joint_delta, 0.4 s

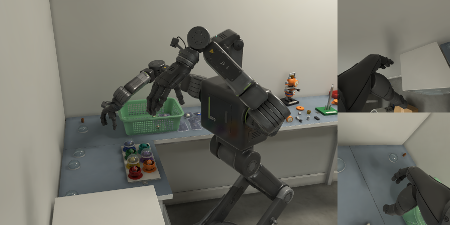R joints 109 86 -116 113 -128 89 -74, 383 -526 107, 1 2 -100, 24 -97 -2, 68, tips 15 5 124, 23 88 125, 6 88 125, -10 41 66, -21 39 60. L joints 128 37 -73 81 86 -105 44, 483 197 517, 0 0 -100, -100 0 0, 96, tips 15 12 123, 21 -106 124, 4 -106 125, -13 -107 122, -28 -104 102. Torso joints 273. Base. Camera 1013 1034 952, -49 -76 -42, -84 54 0

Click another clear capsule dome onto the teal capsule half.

R475480522296518387355499t500500500i500500500m500500500r500500500l499500499 B500500500
